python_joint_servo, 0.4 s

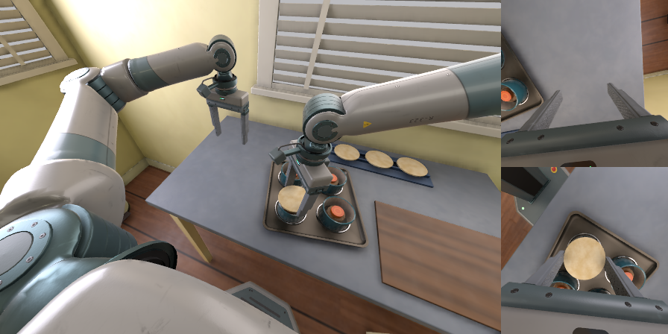R joints 114 9 -106 119 -75 69 -24, 425 42 82, 0 0 -100, 79 61 0, 89. L joints 94 57 -80 112 97 -101 56, 544 329 127, 0 0 -100, 0 100 0, 103. Torso joints 638. Base. Camera 127 38 503, 61 31 -73, 45 -89 0
right.servo_j([1.982, 0.158, -1.851, 2.082, -1.305, 1.198, -0.415])
right.gripper.move(0.089)
left.servo_j([1.646, 1.001, -1.403, 1.961, 1.693, -1.762, 0.976])
left.gripper.move(0.103)
torso.move(0.638)
base.move(0.000, 0.000, 0.000)

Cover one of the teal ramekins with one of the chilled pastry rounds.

right.servo_j([1.965, 0.151, -1.865, 2.083, -1.330, 1.187, -0.405])
right.gripper.move(0.088)
